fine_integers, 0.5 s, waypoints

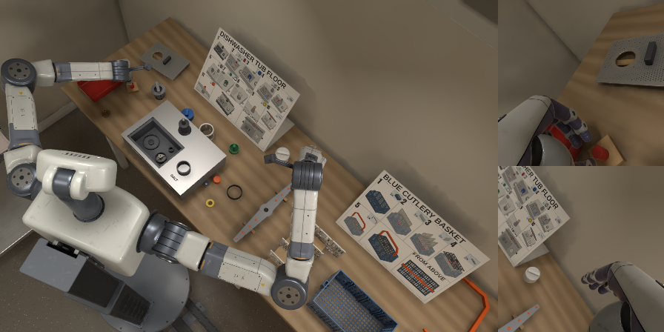R 404 -476 385, 0 0 -100, 100 0 0, 96, tips 15 -12 123, 21 106 124, 4 106 125, -13 107 122, -28 104 102. L 656 293 74, 0 0 -100, -80 -60 0, 18, tips 15 -30 124, 24 -63 125, 6 -63 125, -10 -41 66, -21 -39 60. Base. Camera -141 -440 1478, 41 9 -91, 37 -92 8
40399,-47640,38543,22204,22220,2,9600,1493,-1203,12306,2111,10565,12424,394,10633,12532,-1255,10669,12163,-2815,10436,10223,65558,29311,7402,-28100,13985,45,1822,1487,-3007,12439,2354,-6307,12548,577,-6350,12483,-988,-4051,6582,-2142,-3885,5957,0,0,0

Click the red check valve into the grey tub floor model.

40435,-47631,38531,22205,22222,1,9600,1492,-1200,12307,2113,10562,12425,393,10631,12533,-1256,10666,12164,-2815,10434,10224,65788,29025,4893,-28128,13989,-18,3037,1487,-2407,12439,2354,-7007,12548,677,-6949,12483,-991,-4054,6538,-2120,-3885,5958,5,-4,-2
